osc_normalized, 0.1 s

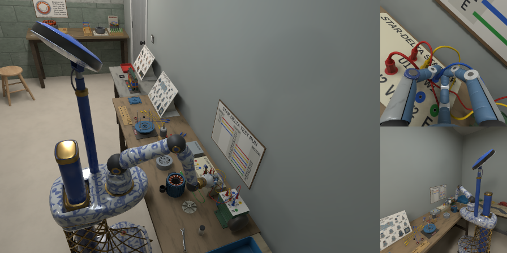R 664 -63 94, 87 33 -38, 36 -93 2, 4, tips 0 -14 146, 5 5 141, -5 6 142. Base. Camera -45 -969 1302, 37 72 -59, 92 -38 11

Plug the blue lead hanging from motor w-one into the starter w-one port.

[-0.002, 0.003, -0.014, 0.000, 0.000, 0.000, 0.74, 0.000, 0.000, 0.000, 0.000, 0.000, 0.000, 0.000, 0.000, 0.000, 0.000, 0.000, 0.000]
